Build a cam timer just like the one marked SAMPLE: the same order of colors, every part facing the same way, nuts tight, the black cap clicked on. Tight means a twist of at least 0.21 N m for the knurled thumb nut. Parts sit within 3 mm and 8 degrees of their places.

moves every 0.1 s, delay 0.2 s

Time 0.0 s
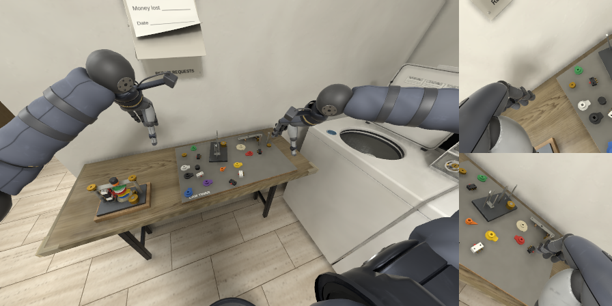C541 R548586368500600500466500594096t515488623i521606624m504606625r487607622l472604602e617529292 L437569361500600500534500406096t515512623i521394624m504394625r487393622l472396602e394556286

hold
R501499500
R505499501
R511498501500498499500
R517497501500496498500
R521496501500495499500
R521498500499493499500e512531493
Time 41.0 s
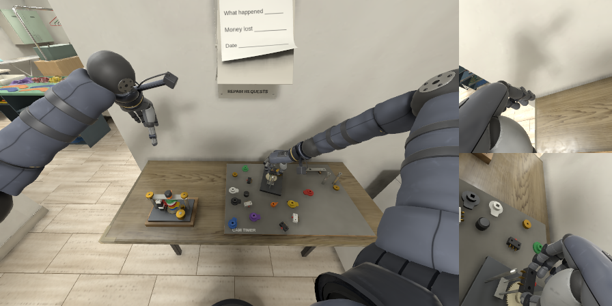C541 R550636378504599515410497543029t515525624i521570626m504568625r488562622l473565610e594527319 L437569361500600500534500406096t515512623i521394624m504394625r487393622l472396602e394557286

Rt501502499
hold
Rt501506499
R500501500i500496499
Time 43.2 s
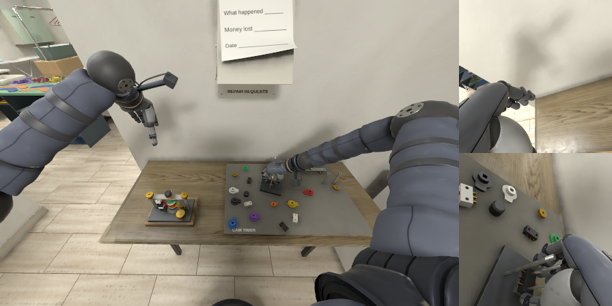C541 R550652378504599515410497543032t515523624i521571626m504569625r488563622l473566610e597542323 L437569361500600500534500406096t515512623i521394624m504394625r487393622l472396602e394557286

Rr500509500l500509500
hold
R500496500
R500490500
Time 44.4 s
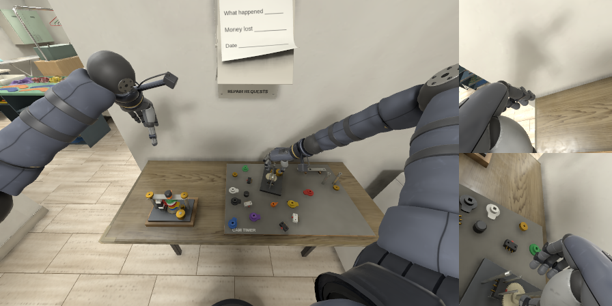C541 R550630378504599515410497543039t515520624i521574626m504573625r487574622l473577610e594524318 L437569361500600500534500406096t515512623i521394624m504394625r487393622l472396602e394557286

hold
hold
R500500500
R501500497500498500500t500498500i500501499m500502500r500502500l500502500
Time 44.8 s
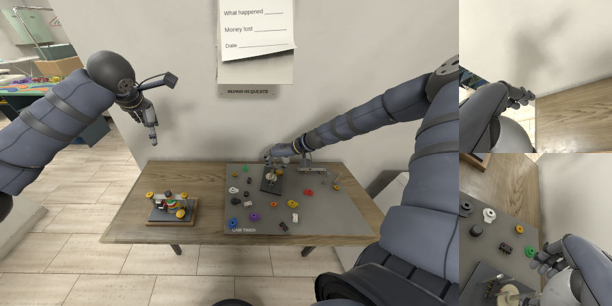C541 R550626378504599515410497543039t515520624i521574626m504573625r487574622l473577610e592519316 L437569361500600500534500406096t515512623i521394624m504394625r487393622l472396602e394557286

R505500486501487500500
R510500475502476499500t500498500i500501500
R512501471502471499500m500501500
R513504470502469500500
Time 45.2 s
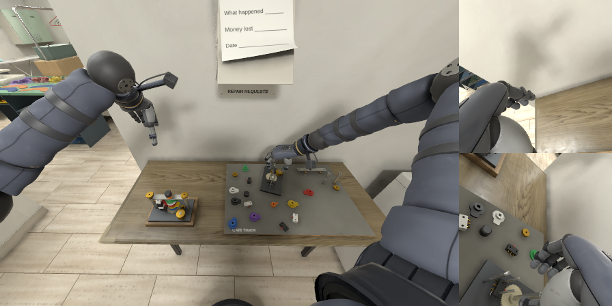C541 R552626374502599516405497530041t515519624i521575625m504575625r487576622l473578610e593519315 L437569361500600500534500406096t515512623i521394624m504394625r487393622l472396602e394557286

R513508470502469500500
R513513470501469500500
R512517470501469501500
R512521470501469501500
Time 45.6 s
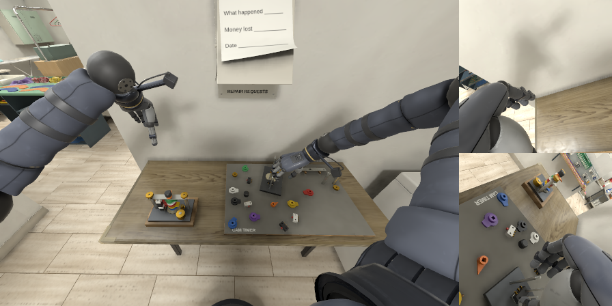C541 R557629361494598519401497483042t515518624i521576625m504576625r487576622l473579610e598520312 L437569361500600500534500406096t515512623i521394624m504394625r487393622l472396602e394557286

R513523471501469501500
R513523471501470501500
R512523471501470501500
R512523471501470501500
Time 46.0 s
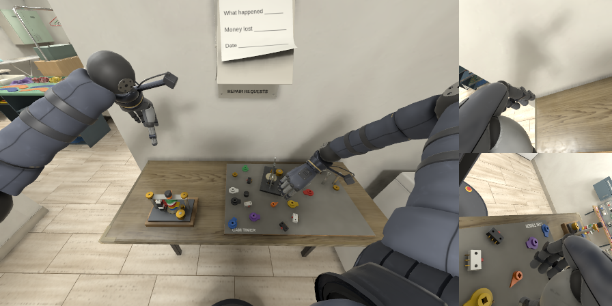C541 R562638348484597516420497440042t515518624i521575625m504576625r487576622l473579610e600527314 L437569361500600500534500406096t515512623i521394624m504394625r487393622l472396602e394557286

R511520475501474501500
R508516480501480501500
R505509489500488501500
R501502497
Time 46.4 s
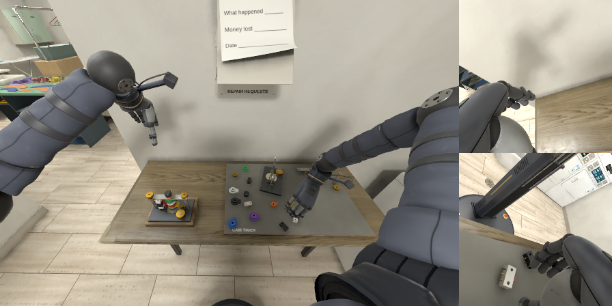C541 R567648336476597510452497412042t515518624i521575625m504576625r487576622l473579610e600533317 L437569361500600500534500406096t515512623i521394624m504394625r487393622l472396602e394557286

hold
hold
R500509499500501499500
R500517499
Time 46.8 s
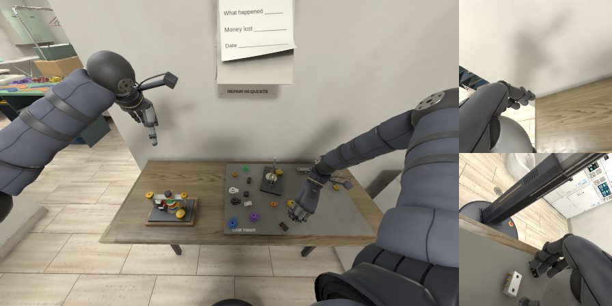C541 R567649334475596508458497409042t515518624i521575625m504576625r487576622l473579610e599534318 L437569361500600500534500406096t515512623i521394624m504394625r487393622l472396602e394557286

R500517500500501500500
R500514501
R500510500
R500507499
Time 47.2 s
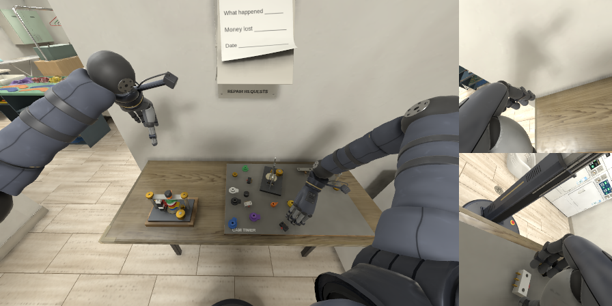C541 R567655334476597508457497410042t515518624i521575625m504576625r487576622l473579610e598539320 L437569361500600500534500406096t515512623i521394624m504394625r487393622l472396602e394557286

hold
hold
hold
Rt500504500i500496500m500496500r500496500l500498500
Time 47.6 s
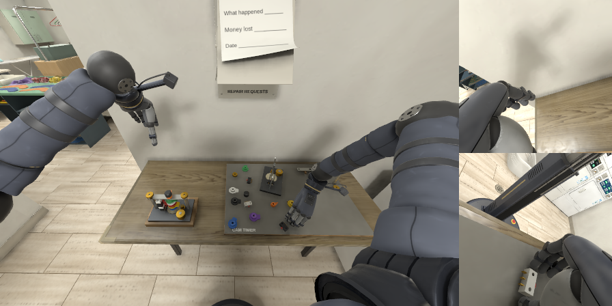C541 R567658334476597508457497410043t515518624i521575625m504576625r487576622l473579610e598541321 L437569361500600500534500406096t515512623i521394624m504394625r487393622l472396602e394557286

Rt500505500i500495500r500495500l500492500
Ri500495500m500495500r500495500l500497500
Rt500504500i500496500m500495500r500496500l500497500
Rt500501500i500499500m500499500r500497500l500497500
Rt501509498i500494498m500499499r500495500l500493500
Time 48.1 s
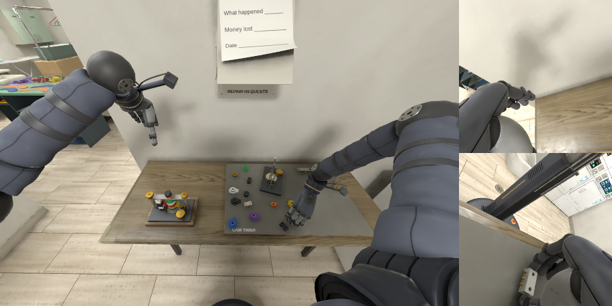C541 R567658334476597508457497410033t515522624i521571626m504571625r487571622l473574610e598541321 L437569361500600500534500406096t515512623i521394624m504394625r487393622l472396602e394557286

Rt501512497i500493498m500499499
Rt500506499i500496499m500499500
Rt501505499i500495499
Ri500494499
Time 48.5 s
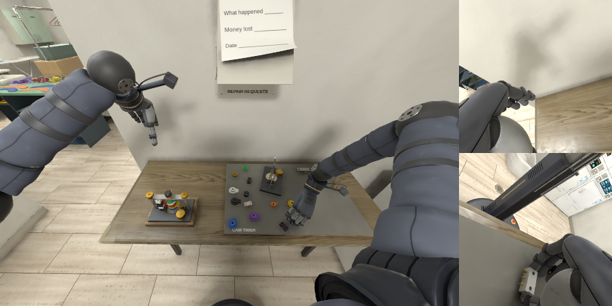C541 R567658334476597508457497410029t515526624i521570625m504569624r488566622l472567610e598541321 L437569361500600500534500406096t515512623i521394624m504394625r487393622l472396602e394557286

R500498500t501507499m500499500r500499500
R500494500i500493499
R499490501500502500500r500499500l500499499
R495482509500510500500m500499500r500499500
